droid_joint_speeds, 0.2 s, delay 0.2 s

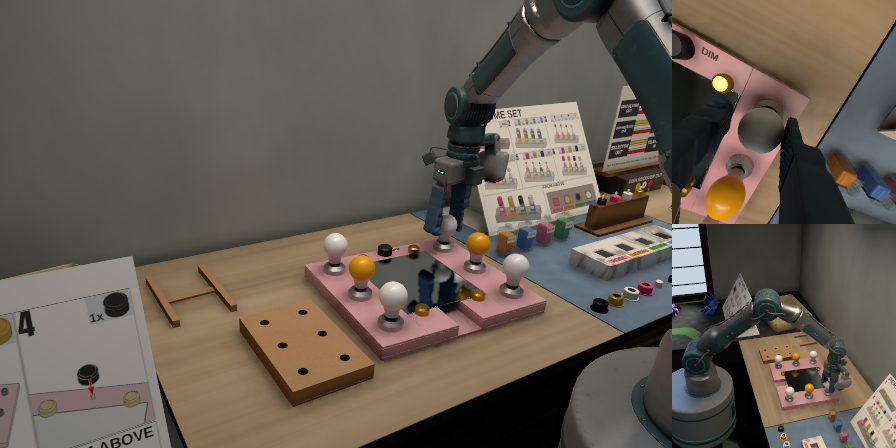R joints 9 44 87 0 49 156, 644 -100 77, 0 0 -100, 24 -97 0, 56. Torso joints 114. Base. Camera -196 572 514, 83 -40 -39, -42 -91 4

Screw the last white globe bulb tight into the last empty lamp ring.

[0.00, -0.10, -0.01, 0.00, 0.11, 0.00, 0.38, 0.000, 0.000, 0.000, 0.00]
